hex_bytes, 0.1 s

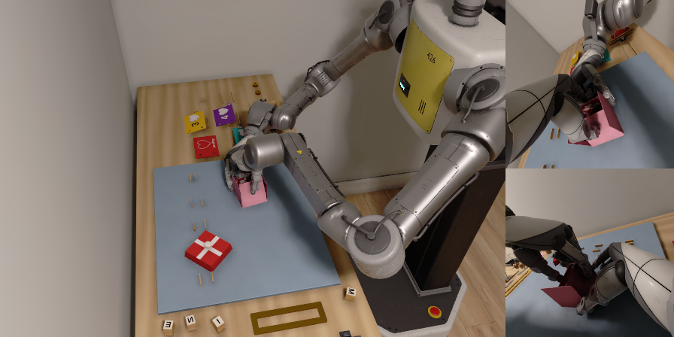R -22 910 924, 26 51 -82, -96 4 -28, 52, tips 11 4 136, 16 96 137, 7 47 76, -11 44 68. L -13 887 900, 0 100 0, 47 0 -88, 28, tips 14 -19 133, 16 -79 135, 7 -47 74, -11 -45 66. Base. Camera 942, 0 68 73, 100 0 0

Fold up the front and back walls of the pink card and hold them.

8067F97F6800800800A7C8008008007FB7F37FE800800800800800800800800800800800800C6E800800800800800800800800800800800800800800800
